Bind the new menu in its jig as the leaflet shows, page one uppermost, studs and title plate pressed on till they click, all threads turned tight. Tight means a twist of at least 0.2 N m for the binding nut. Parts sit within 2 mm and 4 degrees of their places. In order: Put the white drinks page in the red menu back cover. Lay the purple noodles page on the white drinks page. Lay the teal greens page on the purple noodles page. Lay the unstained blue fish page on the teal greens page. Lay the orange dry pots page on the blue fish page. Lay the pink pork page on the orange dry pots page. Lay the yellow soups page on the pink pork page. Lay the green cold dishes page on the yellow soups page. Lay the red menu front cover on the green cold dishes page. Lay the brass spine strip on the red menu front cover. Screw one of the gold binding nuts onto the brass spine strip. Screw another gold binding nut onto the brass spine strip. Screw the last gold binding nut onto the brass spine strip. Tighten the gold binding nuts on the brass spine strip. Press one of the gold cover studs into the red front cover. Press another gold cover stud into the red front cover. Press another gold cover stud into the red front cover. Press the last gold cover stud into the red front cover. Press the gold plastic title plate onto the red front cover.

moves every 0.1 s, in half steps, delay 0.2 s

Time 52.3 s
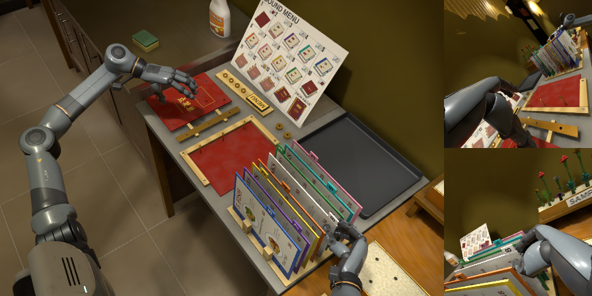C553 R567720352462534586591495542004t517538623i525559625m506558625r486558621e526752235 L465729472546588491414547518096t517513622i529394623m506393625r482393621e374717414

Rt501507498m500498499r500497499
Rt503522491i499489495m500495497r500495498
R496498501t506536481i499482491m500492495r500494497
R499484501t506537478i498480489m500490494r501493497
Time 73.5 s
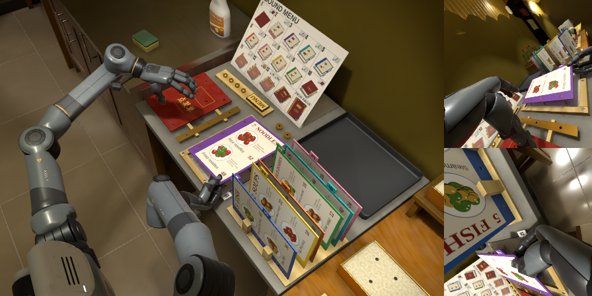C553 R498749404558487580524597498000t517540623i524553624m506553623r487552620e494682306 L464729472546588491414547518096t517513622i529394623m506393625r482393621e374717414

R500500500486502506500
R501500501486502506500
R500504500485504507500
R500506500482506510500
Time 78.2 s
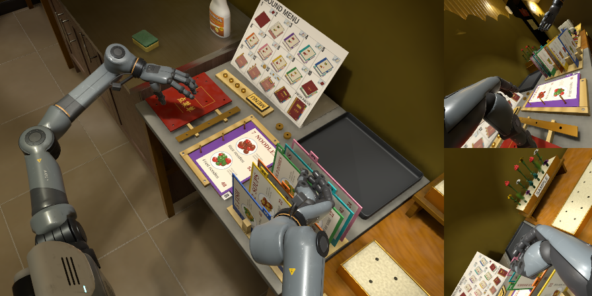C553 R553686365496518598591540496008t517534624i525559625m506559625r486560621e519683235 L464729472547588491414547518096t517513622i529394623m506393625r482393621e374717414

R590502468494462463500e540592502
R590512468495462465500e544604524
R582536471497466469500e536604527
R561570478498474479500
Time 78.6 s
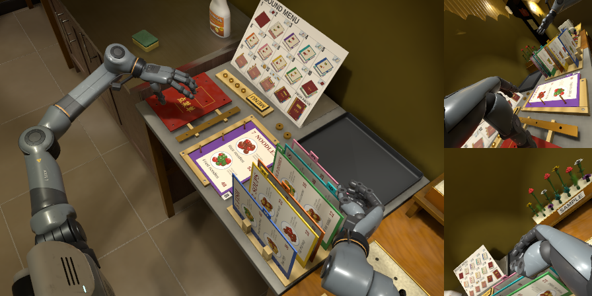C553 R572686357474528593596514523008t517534624i525559625m506559625r486560621e525699231 L464729472547588491414547518096t517513622i529394623m506393625r482393621e374717414

R538592487500482486500
R523600494500488492500
R514592497500492494500
R510572498501494496500
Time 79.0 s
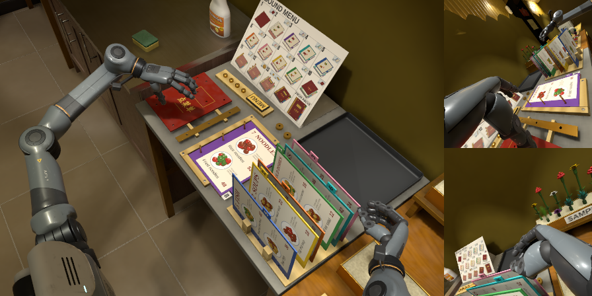C553 R583702352463534587592500539008t517534624i525559625m506559625r486560621e531718234 L465729472546588491414547518096t517513622i529394623m506393625r482393621e374717414

R506544497500496497500
R501518499
hold
hold
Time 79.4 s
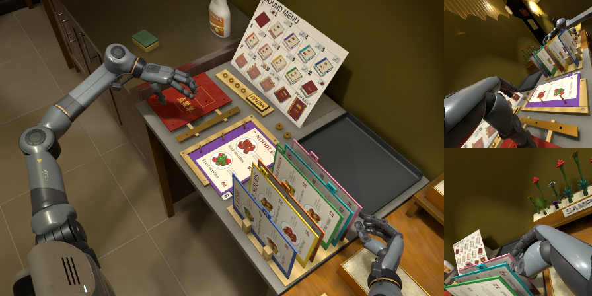C553 R585716352461535585591497542008t517534624i525559625m506559625r486560621e531728234 L465729472546588491414547518096t517513622i529394623m506393625r482393621e374717414

hold
hold
R490508513
R480514526
R475516531
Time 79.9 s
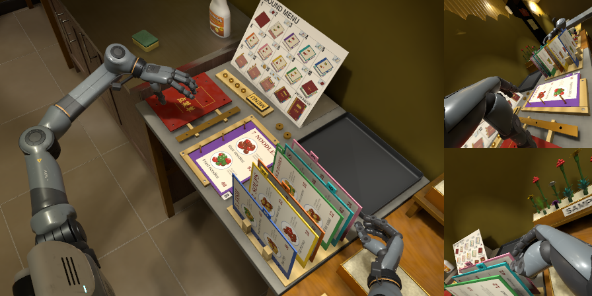C553 R585716352461535585591498542008t517534624i525559625m506559625r486560621e531728234 L465729472546588491414547518096t517513622i529394623m506393625r482393621e374717414

R475514531
R476512527503500497500
R479512521503502494500
R486508511
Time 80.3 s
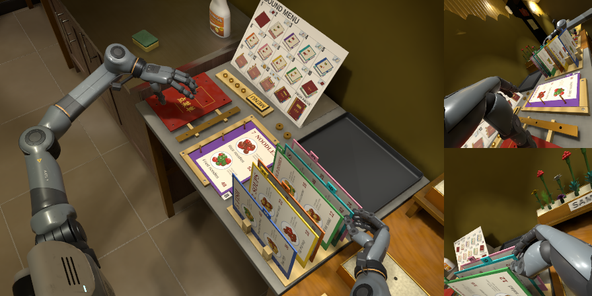C553 R580719359461535585591497542008t517534624i525559625m506559625r486560621e531729235 L464729472546588491414547518096t517513622i529394623m506393625r482393621e374717414

hold
Rm500502501
hold
Rt500497500m500503501
Rt500501501i500497500m500499501r500498500
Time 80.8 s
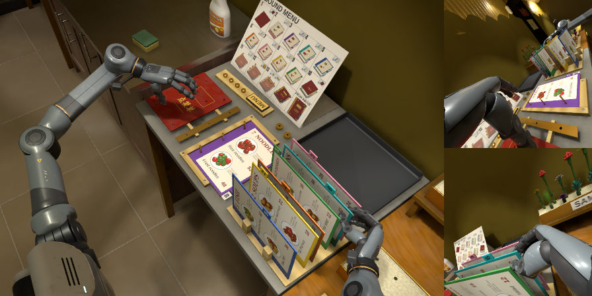C553 R578720360463535586591495541006t517536623i525559625m506558624r486560621e531730235 L465729472546588491414547518096t517513622i529394623m506393625r482393621e374717414

Rt500503500i499495500m500496500r500496500
Rt500504500i499494500m500495500r500496500
Rt500505500i499494500m500495500r500495500
Rt501514495i499492497m500497498r501494500
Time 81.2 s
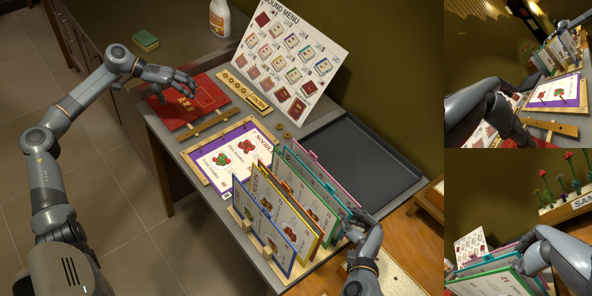C553 R578720360463535586591495542003t517537624i524557625m506557625r486558621e531730235 L465729472546588491414547518096t517513622i529394623m506393625r482393621e374717414

Rt504528486i499485492m500493495r501493498
R500496500t506539477i498480488m500490493
R500482500t506537478r501493497
R501460499501500501500i498478489m500489495
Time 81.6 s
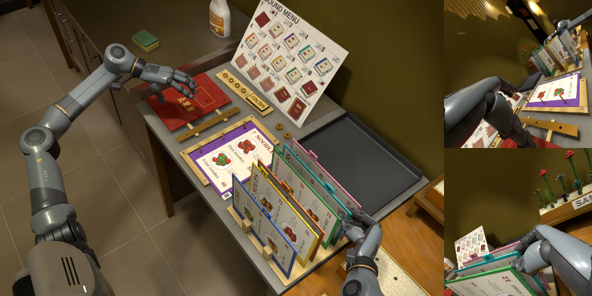C553 R577720361463535586591495542000t517540623i524553625m506554624r487554622e531730235 L464729472547588491414547517096t517513622i529394623m506393625r482393621e374717414

R500430497
R499408499t507536480
R499394499e502444516
R499390499e499440518
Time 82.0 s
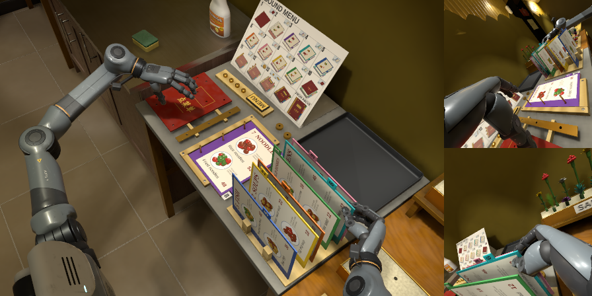C553 R578715361462535586591495542000t516541623i524554625m506554624r487554621e532726237 L464730472546588491414547517096t517513622i529394623m506393625r482393621e374717414

R499388499
R499390499
R499388499
R497390500501502501500
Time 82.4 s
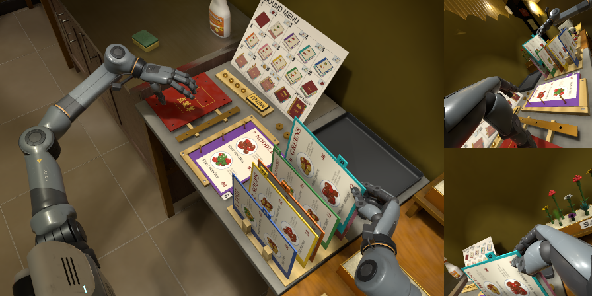C553 R578689361462535586591495542000t517541623i524554625m506553624r487552621e532714241 L464730472546588491414547518096t517513622i529394623m506393625r482393621e374717414

R486400514504504510500
R475420529506510520500
R459460544507516530500
R448496556509518537500
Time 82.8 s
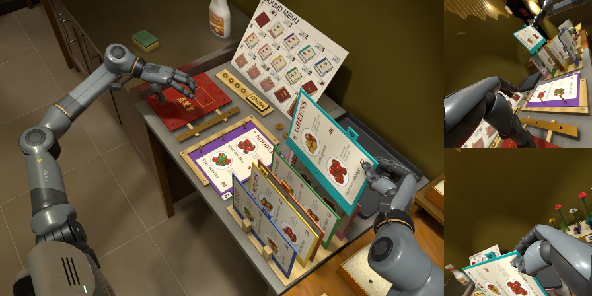C553 R577666362462533586591498541000t517541623i524554625m506553624r487552621e530702250 L465729472546588491414547518096t517513622i529394623m506393625r482393621e374717414

R445516561512520539500
R444518563513522541500
R441518563513522541500
R440516561514522539500t507536479i498476487m500491495e482458516
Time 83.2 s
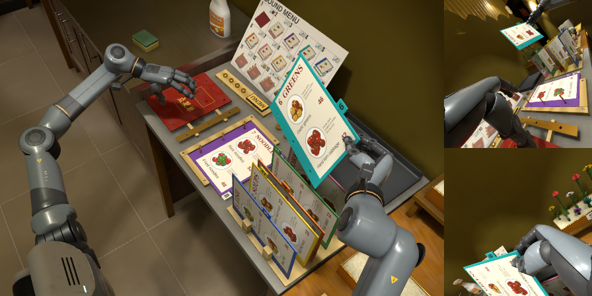C553 R568662372466521592594516531000t517541623i524554625m506553624r487551621e528696253 L464729472546588491414547518096t517513622i529394623m506393625r482393621e374717414

R440518561514524539500e476452524
R441516563514524539500e472452534
R441516563516524538500
R441516563517526539500
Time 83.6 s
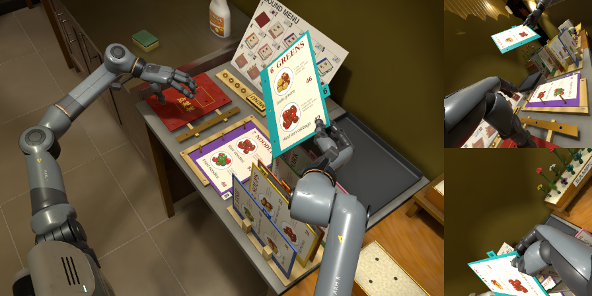C553 R555666388481502598589543517000t517541623i524554625m506553624r487551620e524687256 L464729472546588491414547518096t517513622i529394623m506393625r482393621e374717414

R438516563516528538500
R438514563516528538500
R440514564516528538500
R440516564514530537500
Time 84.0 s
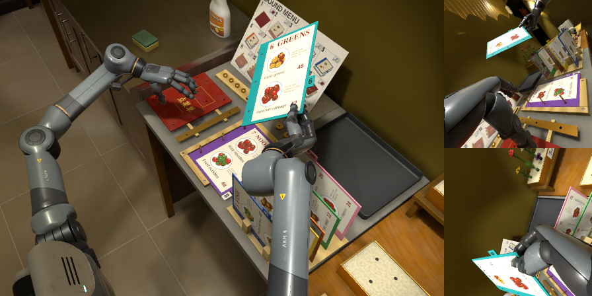C553 R542669401501487599576565507000t517540623i524554625m506553623r487551620e517678268 L465729472546588491414547518096t517513622i529394623m506393625r482393621e374717414

R436518563514530537500
R434526556513530535500
R438552532510526530500
R445580505509520523500
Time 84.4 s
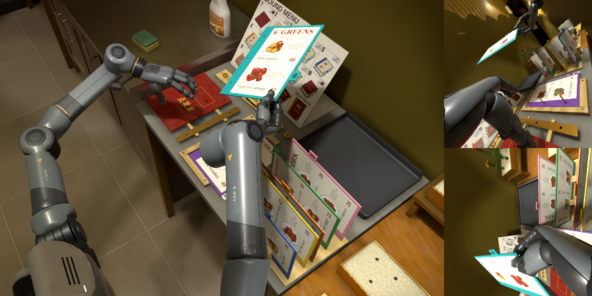C553 R530672415527481594556583501000t517540623i524554625m506553623r487551620e505674286 L465730472546588491414547518096t517513622i529394623m506393625r482393621e374717414

R455592483507514515500i498477488m500492497
R459596474506510511500
R460598472504508510500e494494497
R459598474502508510500
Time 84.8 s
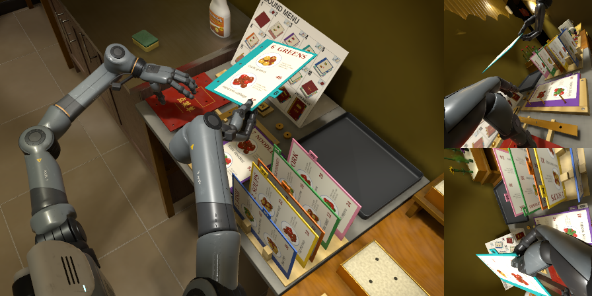C553 R518688418545481588541591499000t517540623i524554625m506553623r487551620e499673293 L464730472546588491414547518096t517513622i529394623m506393625r482393621e374717414

R459598474502510510500
R459598474503510511500
R460598472503510511500
R459596474504508510500
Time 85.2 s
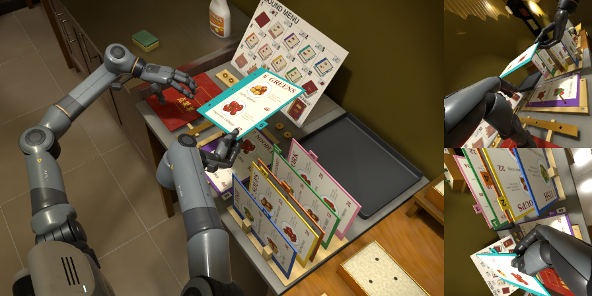C553 R509709412551483584534594498000t517540623i524554625m506553624r487551620e498673294 L464730472547588491414547518096t517513622i529394623m506393625r482393621e374717414

R463592478503508508500
R473584482501506507500
R486566489
R494544494e492510517
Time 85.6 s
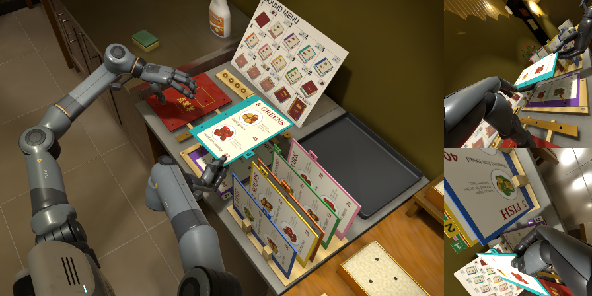C553 R501730406558485580527596498000t517540623i524554624m506553624r487551620e496677299 L464729472546588491414547518096t517513622i529394623m506393625r482393621e374717414

R499520499
hold
R500500500
hold
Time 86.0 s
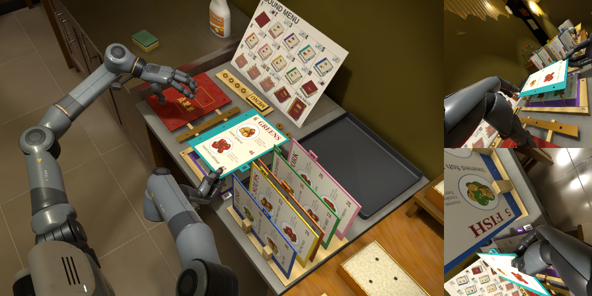C553 R499740404559486580525597498000t517540623i524554624m506553624r487551620e495679303 L465729472546588491414547518096t517513622i529394623m506393625r482393621e374717414

hold
hold
R500510500499500499500
R500522503497500497500
